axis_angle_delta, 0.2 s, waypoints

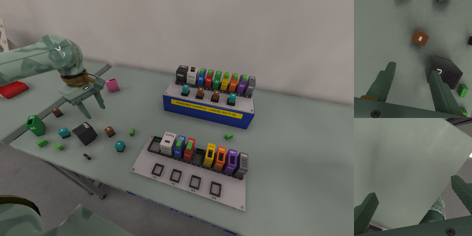R 452 -469 251, 0 0 -100, -70 -71 0, 110. L 402 454 115, 0 0 -100, -98 18 0, 51. Base. Head 22 47. Camera 158 30 481, 64 26 -73, 37 -93 0

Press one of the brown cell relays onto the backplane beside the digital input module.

right position: 0.0 0.0 0.0
left position: -0.2 5.7 -0.2; rotation: 0.00 0.02 -1.00 1.5
base: 0.0 0.0 0.0
